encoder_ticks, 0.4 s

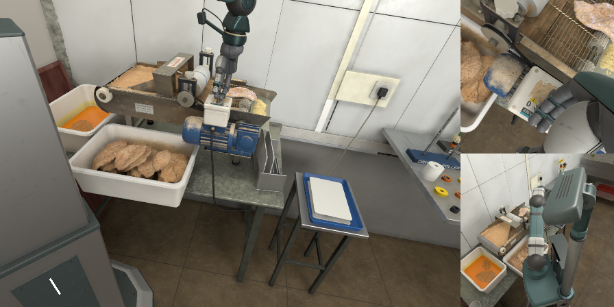R joints 108 44 72 68 -48, -125 -521 1166, -28 57 -77, 41 -66 -63, 29, tips 15 24 124, 19 68 125, 4 70 125. Torso joints 815. Base. Camera -619 -57 1465, 53 -60 -60, -68 -72 12
3276,2547,2862,2820,1506,29,15,24,124,19,68,125,4,70,125,815,0,0,2048

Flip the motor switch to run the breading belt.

3273,2530,2871,2837,1505,30,15,24,124,21,70,125,4,70,125,815,0,0,2049
